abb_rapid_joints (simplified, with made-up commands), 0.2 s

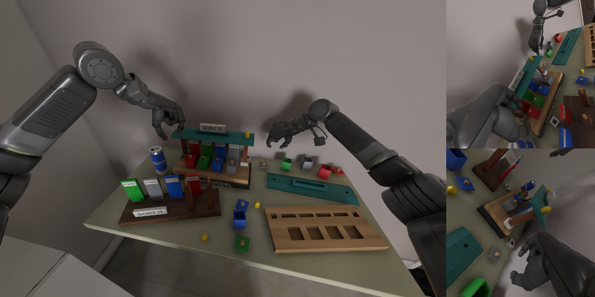R joints 85 35 -61 62 95 -71 -69, 660 -210 129, 38 -4 -92, 12 99 0, 20, tips 15 21 124, 16 69 124, 7 44 73, -10 40 65, -21 39 59. L joints 96 44 -56 98 85 -87 9, 518 169 270, 7 3 -100, -74 67 -4, 20, tips 16 -21 124, 16 -69 125, 6 -43 74, -10 -40 66, -21 -39 59. Torso joints 252. Base. Camera 123 2 497, 81 2 -58, 3 -100 0
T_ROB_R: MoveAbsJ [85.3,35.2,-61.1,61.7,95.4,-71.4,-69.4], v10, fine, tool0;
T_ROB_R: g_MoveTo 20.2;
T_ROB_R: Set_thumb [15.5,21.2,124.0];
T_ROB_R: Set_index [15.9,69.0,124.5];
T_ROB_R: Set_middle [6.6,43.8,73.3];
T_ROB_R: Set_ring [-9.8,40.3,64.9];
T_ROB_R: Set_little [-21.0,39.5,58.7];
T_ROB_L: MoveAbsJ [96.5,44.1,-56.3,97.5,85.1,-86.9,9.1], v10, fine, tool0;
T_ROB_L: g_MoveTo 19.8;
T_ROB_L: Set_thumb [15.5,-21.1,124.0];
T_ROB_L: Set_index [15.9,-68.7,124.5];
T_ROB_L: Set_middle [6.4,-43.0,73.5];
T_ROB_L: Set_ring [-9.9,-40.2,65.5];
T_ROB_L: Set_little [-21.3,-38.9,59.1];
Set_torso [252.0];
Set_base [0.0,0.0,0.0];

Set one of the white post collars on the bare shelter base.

T_ROB_R: MoveAbsJ [84.5,29.0,-60.6,51.5,96.0,-70.9,-79.9], v300, fine, tool0;
T_ROB_R: g_MoveTo 28.7;
T_ROB_R: Set_thumb [15.0,16.5,124.5];
T_ROB_R: Set_index [15.3,77.4,125.3];
T_ROB_R: Set_middle [6.6,43.8,74.8];
T_ROB_R: Set_ring [-9.8,40.1,66.4];
T_ROB_R: Set_little [-21.0,39.4,60.2];
T_ROB_L: MoveAbsJ [90.7,45.4,-55.6,97.9,87.6,-82.8,-2.0], v200, fine, tool0;
T_ROB_L: g_MoveTo 28.8;
T_ROB_L: Set_thumb [15.0,-16.5,124.5];
T_ROB_L: Set_index [15.3,-77.1,125.4];
T_ROB_L: Set_middle [6.4,-44.0,74.4];
T_ROB_L: Set_ring [-9.9,-40.2,66.5];
T_ROB_L: Set_little [-21.3,-38.9,60.1];
Set_base [0.0,-0.1,0.0];
